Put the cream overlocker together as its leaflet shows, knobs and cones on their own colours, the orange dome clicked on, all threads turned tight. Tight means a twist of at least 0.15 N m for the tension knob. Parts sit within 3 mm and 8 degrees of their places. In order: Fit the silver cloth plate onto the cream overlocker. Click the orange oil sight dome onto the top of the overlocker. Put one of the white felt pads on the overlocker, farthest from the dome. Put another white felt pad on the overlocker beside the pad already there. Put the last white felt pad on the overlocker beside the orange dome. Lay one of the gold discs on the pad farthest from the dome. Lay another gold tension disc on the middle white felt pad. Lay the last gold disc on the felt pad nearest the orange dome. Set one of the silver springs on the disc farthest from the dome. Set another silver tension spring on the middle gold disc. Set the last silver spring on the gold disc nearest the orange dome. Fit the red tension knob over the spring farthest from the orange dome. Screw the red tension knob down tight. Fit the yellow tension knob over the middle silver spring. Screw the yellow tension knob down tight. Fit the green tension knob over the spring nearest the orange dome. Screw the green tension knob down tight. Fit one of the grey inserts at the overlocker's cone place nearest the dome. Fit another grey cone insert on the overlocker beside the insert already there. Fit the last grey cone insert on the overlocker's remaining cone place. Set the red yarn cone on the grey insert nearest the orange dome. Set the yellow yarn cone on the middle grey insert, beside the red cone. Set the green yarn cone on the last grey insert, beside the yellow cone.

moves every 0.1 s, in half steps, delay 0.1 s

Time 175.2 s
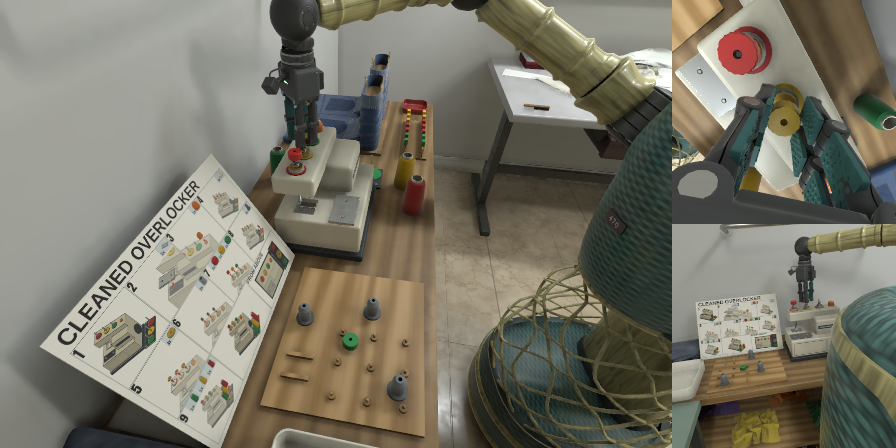C541 R478590428500600500467500595026e577529498

R501498498500610500500e509472484
R501498498500608500500
R501498498500608500500e509470480
R501498498500608500500
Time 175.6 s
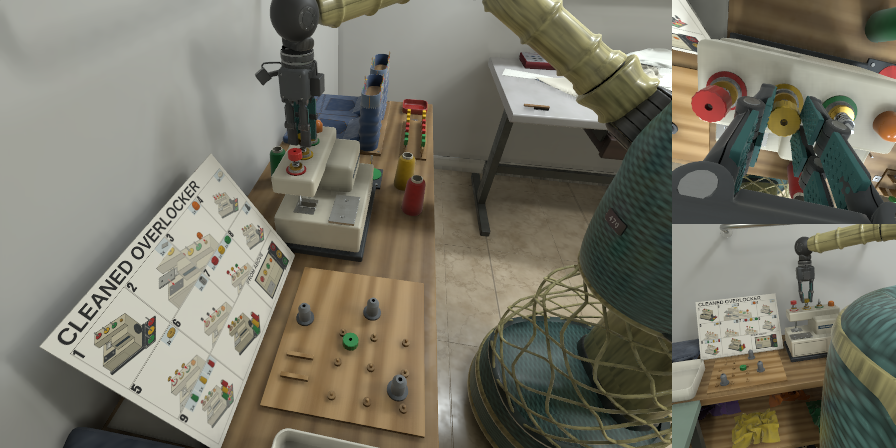C541 R479590428499600500546500589026e579522494

R501498498500608500500e509468477
R501498498500608500500
R501498498500608500500e510468472
R501498498500608500500
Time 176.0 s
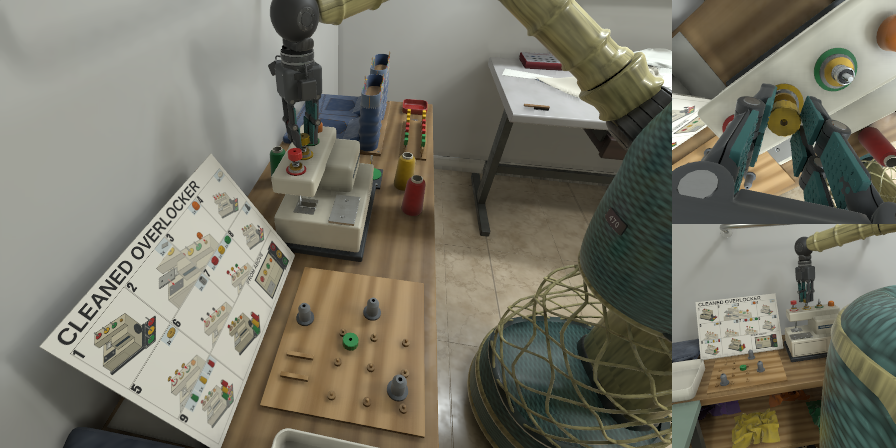C541 R479590428499600500596501529026e581515488

R501498498500610500500e511468466
R501498498500606500500
R501498498500590500500e509472470
R501498498501568498500
